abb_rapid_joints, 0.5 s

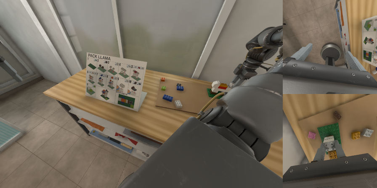R joints 14 124 -69 72 -47 46 33, 114 -834 112, 0 0 -100, -54 84 0, 31. L joints 135 -5 -147 51 -82 70 126, 608 169 302, 0 0 -100, 0 -100 0, 110. Torso joints 607. Base. Head -39 43. Camera 115 -52 489, 57 -46 -68, -63 -78 0
T_ROB_R: MoveAbsJ [13.7,124.3,-68.7,72.4,-47.3,46.2,33.2], vmax, fine, tool0;
T_ROB_R: g_MoveTo 30.8;
T_ROB_L: MoveAbsJ [134.8,-4.6,-146.5,51.2,-82.0,69.6,126.1], vmax, fine, tool0;
T_ROB_L: g_MoveTo 110.0;
Set_torso [607.2];
Set_base [0.0,0.0,0.0];
Set_head [-39.1,43.0];

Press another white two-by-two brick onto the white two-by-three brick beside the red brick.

T_ROB_R: MoveAbsJ [13.6,123.7,-68.9,72.2,-47.1,45.9,33.0], vmax, fine, tool0;
T_ROB_R: g_MoveTo 0.3;
T_ROB_L: MoveAbsJ [134.8,-4.8,-146.9,51.0,-81.9,70.0,126.1], vmax, fine, tool0;
Set_head [-39.0,43.0];
